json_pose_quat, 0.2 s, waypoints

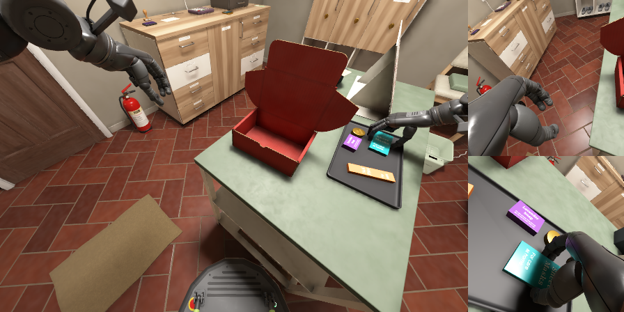R 578 -551 19, 0 0 -100, 64 77 0, 54, tips 15 11 124, 23 80 125, 6 80 125, -10 40 64, -21 39 58. L 548 192 219, 1 -26 -97, -100 -1 -1, 31, tips 15 -23 125, 24 -70 125, 6 -70 126, -10 -41 66, -21 -39 59. Base. Head 0 41. Camera 168 -1 442, 62 0 -78, 1 -100 0
{"right": {"position": [0.578, -0.551, 0.019], "rotation": [0.002, -0.339, -0.941, 0.000], "gripper": 0.054, "thumb": [0.015, 0.011, 0.124], "index": [0.023, 0.080, 0.125], "middle": [0.006, 0.080, 0.125], "ring": [-0.010, 0.040, 0.064], "little": [-0.021, 0.039, 0.058]}, "left": {"position": [0.548, 0.192, 0.219], "rotation": [0.091, 0.703, -0.699, 0.096], "gripper": 0.031, "thumb": [0.015, -0.023, 0.125], "index": [0.024, -0.070, 0.125], "middle": [0.006, -0.070, 0.126], "ring": [-0.010, -0.041, 0.066], "little": [-0.021, -0.039, 0.059]}, "base": [0.000, 0.000, 0.000], "head": [0.005, 0.716]}

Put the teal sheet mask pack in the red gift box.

{"right": {"position": [0.578, -0.551, 0.020], "gripper": 0.039, "thumb": [0.015, 0.026, 0.123], "index": [0.023, 0.071, 0.124], "middle": [0.006, 0.071, 0.124], "ring": [-0.010, 0.040, 0.061], "little": [-0.020, 0.040, 0.055]}, "left": {"gripper": 0.032, "little": [-0.021, -0.039, 0.060]}, "head": [0.003, 0.717]}
